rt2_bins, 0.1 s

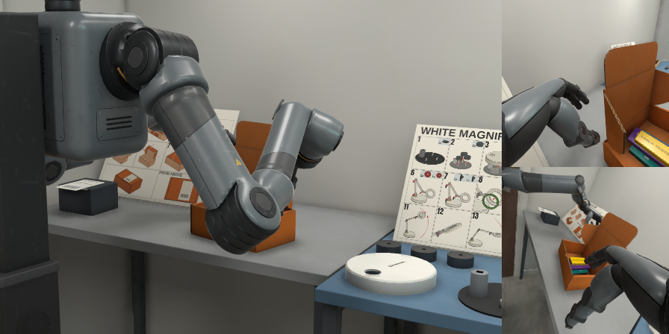R 437 -182 142, -3 30 -95, 63 75 22, 96, tips 17 -12 122, 29 106 123, 6 107 124, -13 40 67. L 634 108 154, 0 -59 -81, -90 35 -26, 58, tips 17 -9 124, 27 -83 125, 6 -84 124, -13 -40 66. Base. Camera -765 -1060 494, 77 60 -19, 62 -79 1

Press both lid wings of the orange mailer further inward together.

0 128 128 128 128 128 128 0 128 128 128 128 128 128 128 128 128 128 128 128 128 128 128 128 128 128 103 128 128 128 128 128 128 128 128 128 128 128 128 128 128 128
